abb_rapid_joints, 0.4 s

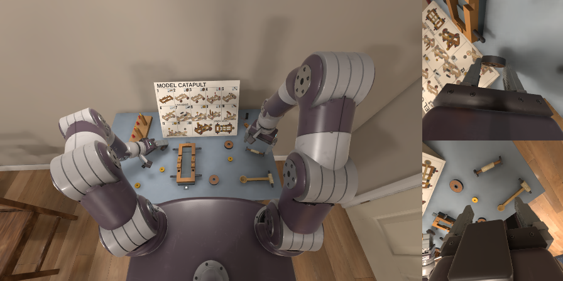R joints 2 23 12 118 1 27 31, 396 -201 172, -1 1 -100, -57 -82 0, 94. L joints 33 39 54 76 93 48 -102, 470 256 45, 54 -54 -65, -9 73 -68, 48. Torso joints 745. Base. Head 0 57. Camera 12 1 807, 54 0 -84, 0 -100 0
T_ROB_R: MoveAbsJ [2.4,23.5,12.3,117.7,1.0,26.8,31.3], vmax, fine, tool0;
T_ROB_R: g_MoveTo 94.0;
T_ROB_L: MoveAbsJ [32.8,38.7,54.0,76.1,92.7,48.0,-102.4], vmax, fine, tool0;
T_ROB_L: g_MoveTo 47.9;
Set_torso [745.2];
Set_base [0.0,0.0,0.0];
Set_head [0.0,57.4];

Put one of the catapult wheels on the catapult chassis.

T_ROB_L: MoveAbsJ [32.0,46.4,39.9,80.0,77.8,48.9,-57.9], vmax, fine, tool0;
T_ROB_L: g_MoveTo 37.9;
